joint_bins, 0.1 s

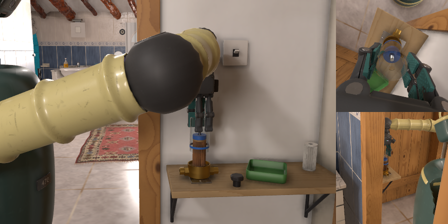R joints 109 6 96 97 110 95 -112, 564 241 986, 0 -1 -100, -43 90 -1, 56. Torso joints 440. Camera 665 -703 1194, -20 96 -18, 98 20 0

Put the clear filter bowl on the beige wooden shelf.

131 127 130 124 131 131 126 105 128
